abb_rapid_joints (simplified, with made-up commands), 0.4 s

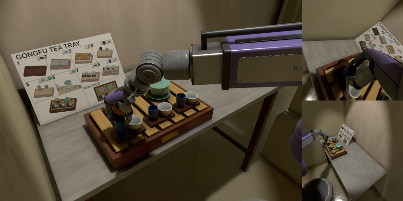R joints -39 83 46 -13 -48 22, 553 386 138, -1 1 -100, 92 38 -1, 29, tips 15 24 122, 24 68 123, 6 68 123, -8 29 64, -17 31 57. Torso joints 683. Base. Camera 93 639 575, 62 -53 -58, -66 -75 -3
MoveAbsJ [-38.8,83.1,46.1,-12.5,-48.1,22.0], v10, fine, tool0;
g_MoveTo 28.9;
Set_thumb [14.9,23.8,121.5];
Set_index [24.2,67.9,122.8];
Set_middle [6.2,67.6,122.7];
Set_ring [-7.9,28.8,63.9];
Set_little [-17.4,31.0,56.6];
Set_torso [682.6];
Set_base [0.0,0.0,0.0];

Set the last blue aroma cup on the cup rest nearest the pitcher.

MoveAbsJ [-39.0,81.9,49.0,-13.7,-47.0,22.8], v30, fine, tool0;
g_MoveTo 13.4;
Set_thumb [15.8,32.1,119.5];
Set_index [23.5,63.7,122.1];
Set_middle [6.2,63.4,120.8];
Set_ring [-8.4,29.1,62.9];
Set_little [-16.6,31.3,57.6];
